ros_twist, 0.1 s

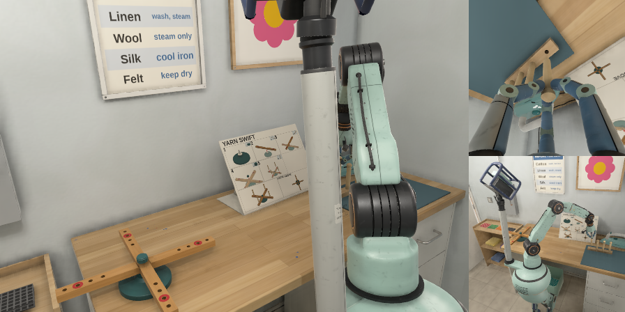R 445 -410 166, 20 -17 -97, 93 33 13, 12, tips 0 -12 146, 13 8 145, -12 7 146. Base. Camera -417 596 618, 81 -49 -31, -53 -85 -4

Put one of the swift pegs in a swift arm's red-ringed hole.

twist: {linear: {x: -0.019, y: -0.002, z: 0.006}, angular: {x: 0.00, y: 0.00, z: 0.00}}
gripper: {position: 0.000}
thumb: {thumb_x: 0.000, thumb_y: 0.000, thumb_z: 0.000}
index: {index_x: 0.000, index_y: 0.000, index_z: 0.000}
middle: {middle_x: 0.000, middle_y: 0.000, middle_z: 0.000}
cmd_vel: {linear: {x: 0.000, y: 0.000}, angular: {z: 0.00}}
